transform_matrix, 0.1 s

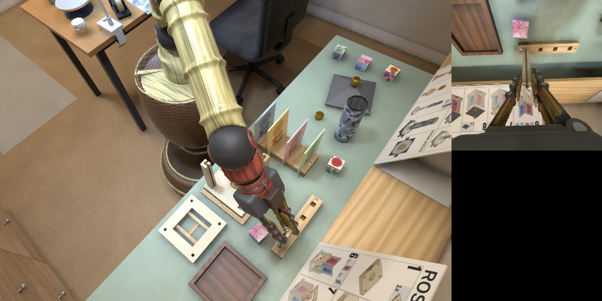R 673 -384 155, 48 -4 -88, 9 100 0, 20. Camera 723 -582 848, -35 38 -86, 82 57 -9
matrix: -0.874 0.093 0.478 0.673 0.082 0.996 -0.042 -0.384 -0.479 0.002 -0.878 0.155; gripper: 0.020

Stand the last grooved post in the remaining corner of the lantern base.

matrix: -0.874 0.097 0.477 0.673 0.087 0.995 -0.044 -0.384 -0.479 0.003 -0.878 0.161; gripper: 0.012
